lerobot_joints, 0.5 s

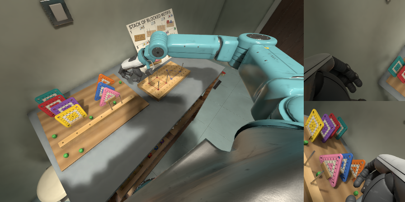R joints 85 56 -81 106 70 -47 16, 558 -190 142, 9 7 -99, 78 62 11, 10, tips 18 29 106, 18 65 108, 6 44 74. L joints 88 41 -29 99 55 -115 30, 549 300 383, 0 0 -100, -100 0 0, 23, tips 15 -28 124, 24 -65 125, 6 -65 125. Torso joints 259. Base. Head -33 52. Camera 150 -41 526, 51 -34 -79, -55 -83 0
{"right_j1.pos": 85.3, "right_j2.pos": 55.9, "right_j3.pos": -81.5, "right_j4.pos": 106.5, "right_j5.pos": 70.1, "right_j6.pos": -46.8, "right_j7.pos": 16.2, "right_grip.pos": 10, "right_thumb_x.pos": 17.9, "right_thumb_y.pos": 29.3, "right_thumb_z.pos": 106.1, "right_index_x.pos": 17.7, "right_index_y.pos": 64.8, "right_index_z.pos": 108.1, "right_middle_x.pos": 6.4, "right_middle_y.pos": 43.8, "right_middle_z.pos": 73.9, "left_j1.pos": 88.0, "left_j2.pos": 40.5, "left_j3.pos": -28.7, "left_j4.pos": 98.5, "left_j5.pos": 55.4, "left_j6.pos": -115.2, "left_j7.pos": 30.3, "left_grip.pos": 23, "left_thumb_x.pos": 14.7, "left_thumb_y.pos": -27.9, "left_thumb_z.pos": 124.1, "left_index_x.pos": 23.9, "left_index_y.pos": -65.4, "left_index_z.pos": 125.2, "left_middle_x.pos": 6.1, "left_middle_y.pos": -65.4, "left_middle_z.pos": 125.2, "t1.pos": 258.7, "forward.pos": 0.0, "left.pos": 0.0, "turn_left.pos": 0.0, "pan.pos": -33.4, "tilt.pos": 52.3}

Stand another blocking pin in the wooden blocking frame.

{"right_j1.pos": 83.3, "right_j2.pos": 45.3, "right_j3.pos": -83.4, "right_j4.pos": 104.2, "right_j5.pos": 64.0, "right_j6.pos": -46.3, "right_j7.pos": 19.8, "right_grip.pos": 10, "right_thumb_x.pos": 17.9, "right_thumb_y.pos": 29.0, "right_thumb_z.pos": 106.2, "right_index_x.pos": 18.3, "right_index_y.pos": 64.8, "right_index_z.pos": 108.0, "right_middle_x.pos": 6.4, "right_middle_y.pos": 43.9, "right_middle_z.pos": 74.0, "left_j1.pos": 87.9, "left_j2.pos": 40.5, "left_j3.pos": -28.7, "left_j4.pos": 98.5, "left_j5.pos": 55.4, "left_j6.pos": -115.2, "left_j7.pos": 30.4, "left_grip.pos": 24, "left_thumb_x.pos": 14.6, "left_thumb_y.pos": -27.2, "left_thumb_z.pos": 124.2, "left_index_x.pos": 23.9, "left_index_y.pos": -65.5, "left_index_z.pos": 125.1, "left_middle_x.pos": 6.1, "left_middle_y.pos": -65.5, "left_middle_z.pos": 125.2, "t1.pos": 258.7, "forward.pos": -0.1, "left.pos": 0.0, "turn_left.pos": 0.0, "pan.pos": -33.4, "tilt.pos": 52.3}
